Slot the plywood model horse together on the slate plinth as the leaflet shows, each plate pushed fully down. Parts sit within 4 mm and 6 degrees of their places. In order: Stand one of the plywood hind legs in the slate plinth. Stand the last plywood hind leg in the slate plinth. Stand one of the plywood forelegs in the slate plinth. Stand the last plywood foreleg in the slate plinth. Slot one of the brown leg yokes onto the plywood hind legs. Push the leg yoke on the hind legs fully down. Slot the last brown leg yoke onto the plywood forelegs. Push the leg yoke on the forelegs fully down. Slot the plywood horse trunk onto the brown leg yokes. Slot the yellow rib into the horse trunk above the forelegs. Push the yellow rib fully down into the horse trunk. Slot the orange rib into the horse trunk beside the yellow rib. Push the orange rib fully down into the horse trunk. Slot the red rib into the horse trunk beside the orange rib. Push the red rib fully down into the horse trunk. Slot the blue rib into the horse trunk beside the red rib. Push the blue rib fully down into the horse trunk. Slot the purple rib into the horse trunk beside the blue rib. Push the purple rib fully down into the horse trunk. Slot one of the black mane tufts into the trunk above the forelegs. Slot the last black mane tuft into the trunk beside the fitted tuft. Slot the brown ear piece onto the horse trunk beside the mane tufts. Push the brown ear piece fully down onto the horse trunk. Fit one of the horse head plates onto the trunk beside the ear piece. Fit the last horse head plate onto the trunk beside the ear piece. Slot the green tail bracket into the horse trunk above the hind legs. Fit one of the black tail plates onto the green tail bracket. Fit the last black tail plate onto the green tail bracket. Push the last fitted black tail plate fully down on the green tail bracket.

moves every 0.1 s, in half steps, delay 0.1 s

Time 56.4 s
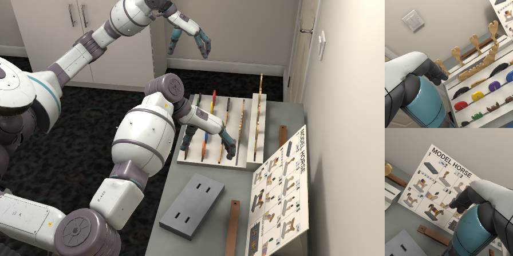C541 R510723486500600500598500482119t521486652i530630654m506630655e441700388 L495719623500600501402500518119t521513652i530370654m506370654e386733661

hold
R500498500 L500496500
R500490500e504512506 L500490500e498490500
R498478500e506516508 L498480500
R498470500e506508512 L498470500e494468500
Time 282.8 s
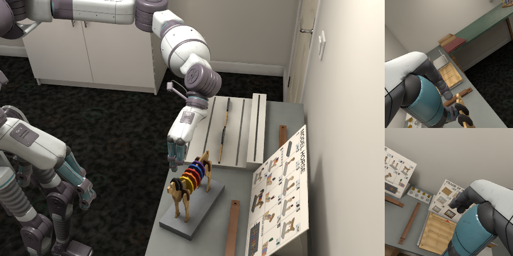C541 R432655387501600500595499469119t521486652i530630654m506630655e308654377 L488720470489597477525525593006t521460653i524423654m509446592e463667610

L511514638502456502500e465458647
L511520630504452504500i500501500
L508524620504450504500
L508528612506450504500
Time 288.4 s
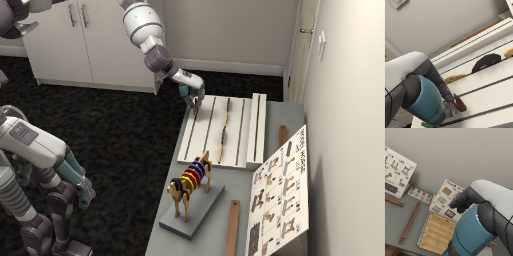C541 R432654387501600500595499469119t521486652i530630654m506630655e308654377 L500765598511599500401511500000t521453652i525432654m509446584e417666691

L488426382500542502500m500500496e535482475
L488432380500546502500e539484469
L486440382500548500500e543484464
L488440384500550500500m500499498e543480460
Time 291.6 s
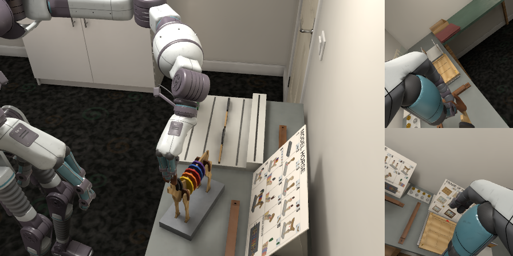C541 R432655387501600500595499469119t521486652i530630654m506630655e308654377 L484718456497600491528510595000t521453652i525432654m509445578e464656592

L500508500496510502500
L500512500
L502512500500502500500
L500512500
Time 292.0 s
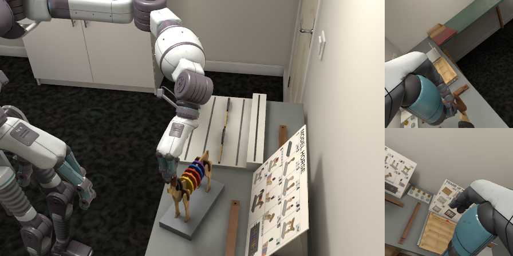C541 R432655387501600500595499469119t521486652i530630654m506630655e308654377 L484720456496599489533512594000t521453652i525432654m509445578e464659592

L498512500
L498514500
L500512500
L502512500
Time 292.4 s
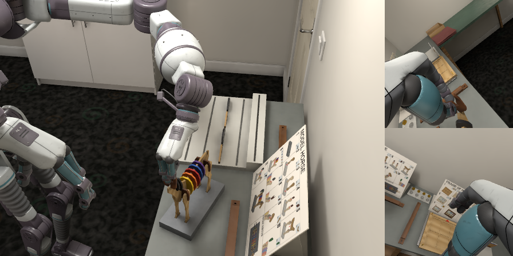C541 R432655387501600500595499469119t521486652i530630654m506630655e308654377 L484722456496599490533511594000t521453652i525432654m509445578e464660591

L502510500
L500510500
hold
L500504500
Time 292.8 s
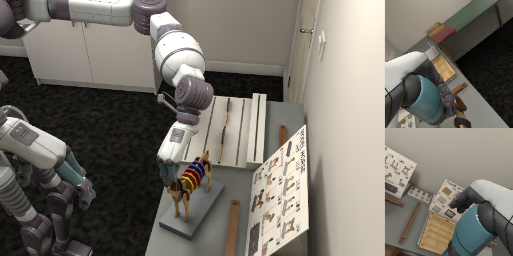C541 R432655387501600500595499469119t521486652i530630654m506630655e308654377 L484725456496599490533511594000t521453652i525432654m509445578e464662591

L500504500
L500506500
Lt503487496
L500502500
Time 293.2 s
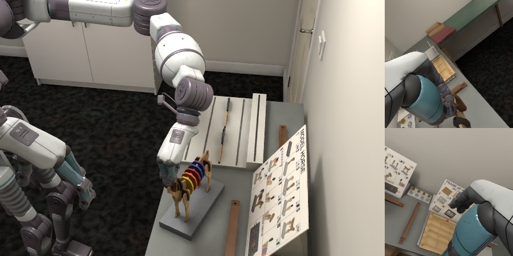C541 R432655387501600500595499469119t521486652i530630654m506630655e308654377 L484725456496599490533511594000t521453652i525432654m509445578e464663591

hold
hold
Lt501494498i501506498
Lt499500500i500501500
Lt500501500i500499500
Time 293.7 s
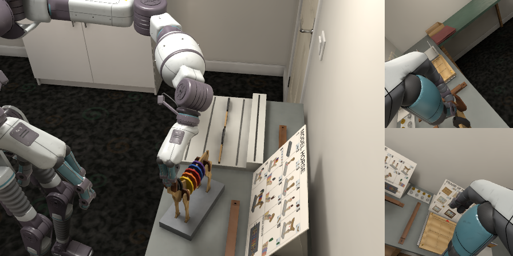C541 R432655387501600500595499469119t521486652i530630654m506630655e308654377 L484725456496599490533511594000t522453653i525432655m509445578e464663591

hold
Lt501500500i500499500
Lt501501500
Lt500504500i499496500
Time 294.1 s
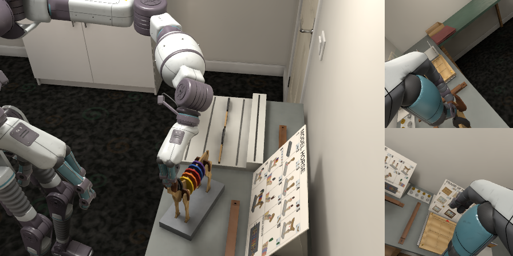C541 R432655387501600500595499469119t521486652i530630654m506630655e308654377 L484726456496599490533511594000t522455653i525430655m509445578e464663591

Lt500505499i499496499
Lt500503500i500496500m500500502
Li500497500m500501506
L500494500t500500501m500501510e502488502
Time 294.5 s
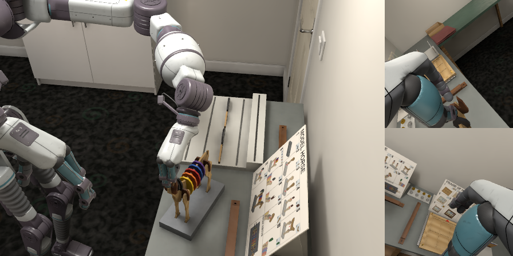C541 R432655387501600500595499469119t521486652i530630654m506630655e308654377 L484725456496599490533511594003t522459652i524426654m509445579e464663591

L500484502m500499506
L502476506m500500503
L504478512m500500503
L507486518m500500503
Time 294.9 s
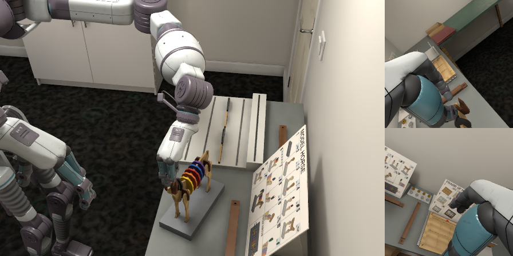C541 R432655387501600500595499469119t521486652i530630654m506630655e308654376 L484723457496599490533511594004t522459653i524425655m509445587e464660592

L509496522m500500503
L507500518t500501500m500500503
Lm500500503
hold
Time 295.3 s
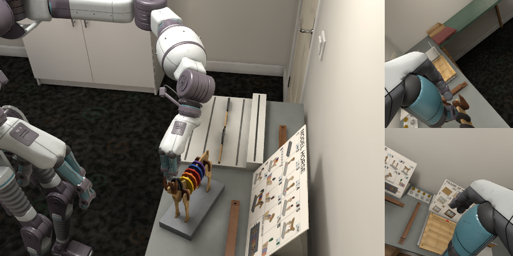C541 R432655387501600500595499469119t521486652i530630654m506630655e308654376 L485721461496599490533511594004t522459653i524425655m509445591e464660595

hold
hold
hold
L500502500
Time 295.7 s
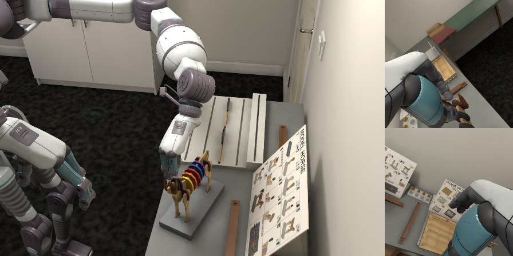C541 R432655387501600500595499469119t521486652i530630654m506630655e308654376 L485721461496599490533511594005t522460653i524425655m509445593e464660595

L500506502
L500510500
L500512500
L500510500
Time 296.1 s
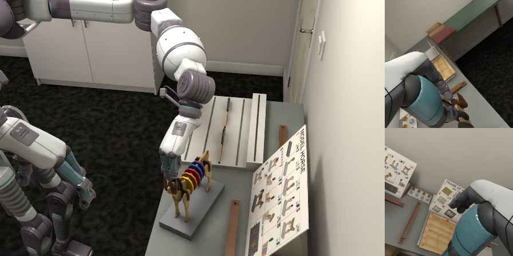C541 R432655387501600500595499469119t521486652i530630654m506630655e308654376 L485723461496599490533511594005t522460653i524425655m509445593e464661595

L502508500
L502506500
L500504500
L500504500
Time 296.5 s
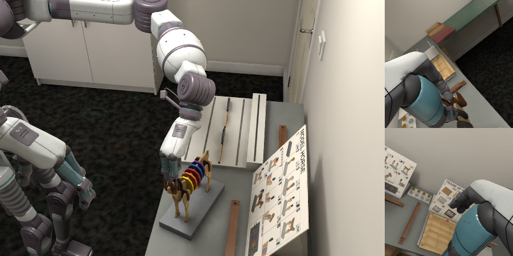C541 R432655387501600500595499469119t521486652i530630654m506630655e308654376 L485724461496599490533511594005t522460653i524425655m509445593e464662595

L500506500
Li499499501
hold
hold
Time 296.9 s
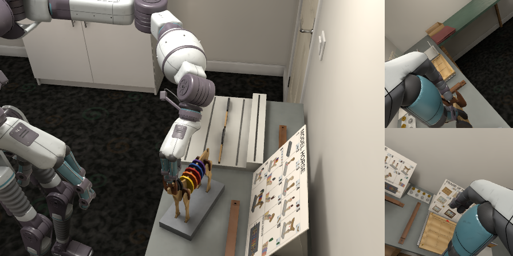C541 R432655387501600500595499469119t521486652i530630654m506630655e308654376 L485725461496599490533511594006t522460653i523423655m509445593e464662595

hold
L498476510i500501499e502478512
L495454524500496500500e503464532
L492454560498480504500e499462580
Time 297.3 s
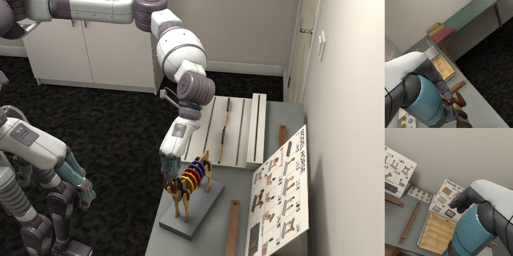C541 R432655387500600500595500469119t521486652i530630654m506630655e308654376 L485722462496599490533511594005t522460653i524424655m509445593e464661596

L487482593496466510500e491472622
L494506610494456512500
L500518606494454512500
L507526594495454514500e476484613
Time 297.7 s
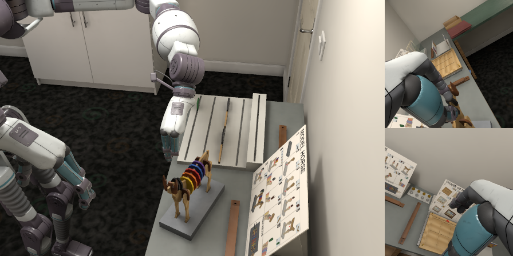C541 R432655387501600500595499469119t521486652i530630654m506630655e308654377 L483719480493599486508515599005t522460653i524424655m509445593e463654617

L513528584495454514500e474478597
L517532577494454512500
L519530575496454512500
L521534573496454512500
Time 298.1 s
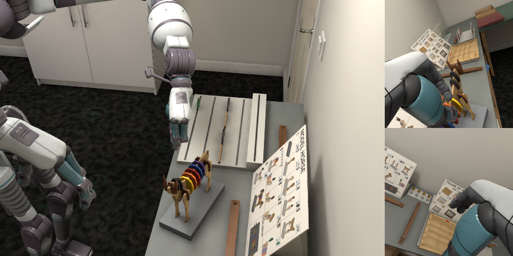C541 R432655387501600500595499469119t521486652i530630654m506630655e308654377 L486725496490597479475518595005t522460653i524424655m509445593e457650637

L523532571494454512500
L526532567494454512500
L528534565496452512500
L530534565496452512500
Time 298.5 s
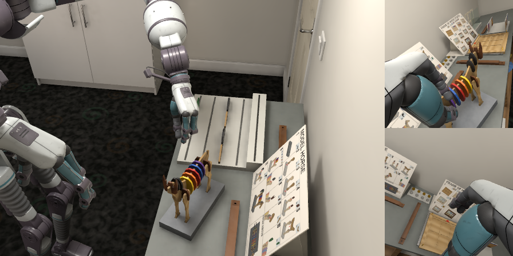C541 R432655387501600500595499469119t521486652i530630654m506630655e308654377 L491731511489595472444518581005t522460653i524424655m509445593e452649650

L532534563494452510500
L536536563494452510500
L538538561494454512500e471548537
L542538560496454512500e475540529
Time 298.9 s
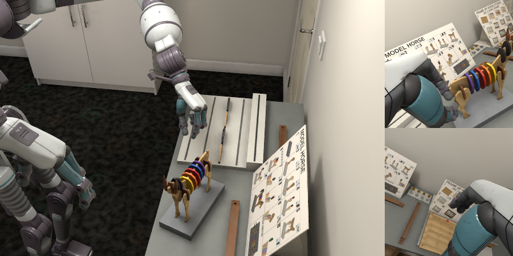C541 R432655387501600500595499469119t521486652i530630654m506630655e308654377 L497738523492593465419514557005t522460653i524424655m509445593e445660661

L544540556496452510500e479540523
L548544556496452510500
L552548556494452510500
L560552558494452512500
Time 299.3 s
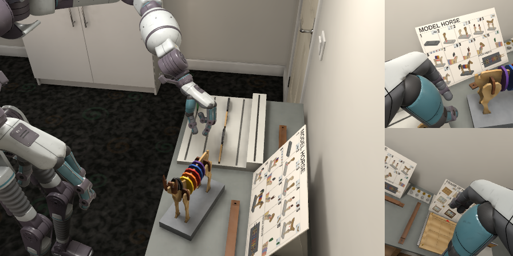C541 R432655387501600500595499469119t521486652i530630654m506630655e308654377 L507746535496592460404508528005t522460653i524424655m509445593e441668666

L564560556496454512500
L566570548496460510500e503534484
L564580540498466506500e507536476
L545574524500480504500
